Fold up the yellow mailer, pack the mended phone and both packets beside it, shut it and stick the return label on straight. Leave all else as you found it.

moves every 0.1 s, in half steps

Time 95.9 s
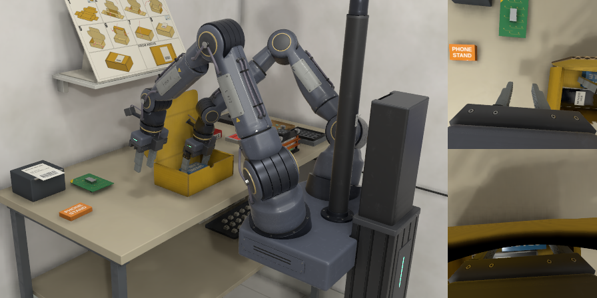C520 R477685689479597516562500578095e548578688 L441662637480597516563500578040e498556584

hold
hold
R501476498 L484498485500500500540
R502452497 L462498471500498500540
R504428495e533476500 L440498460501498498540
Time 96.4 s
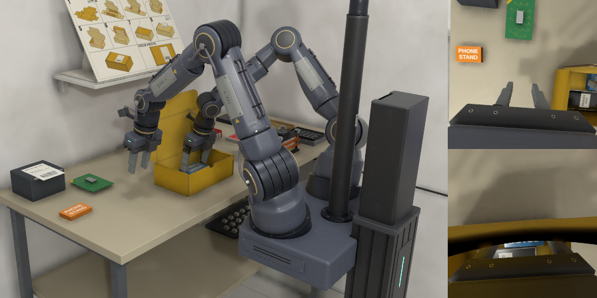C520 R477678688479597516562500579095e550575688 L436661633480597516562500579040e496557583

R504416491500500500460e537472498 L425498453502498501540
R494418475500500500460 L413498446500496500540
R478430456500500500460 L407496444500496500540
R460460437 L407498444500498500538
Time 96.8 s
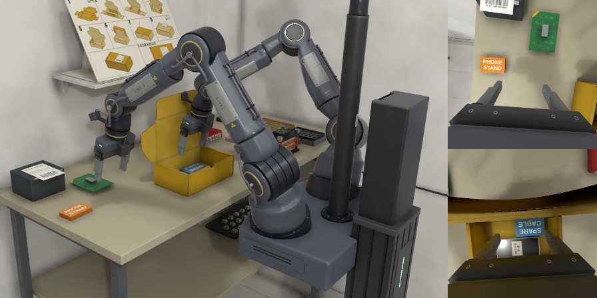C520 R474662682479596516562500578095e555570685 L417661622480597516560499580094e487561580

R447490427 L405498443502496501500
R453530439 L410502447
R470558467 L421510452499498502500
R486566489500500500460 L449530469499498502500
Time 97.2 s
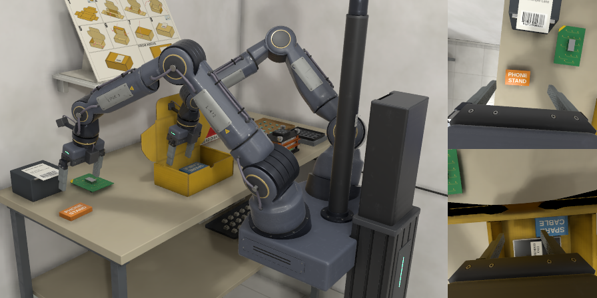C520 R465670671480597516562500578070e544574679 L398663611479597516559500581110e476568577

R496558499500500500463 L476544485
R500544503e481524506 L494540495
R502530501e487520508 L503530500
R502514501 L504514501
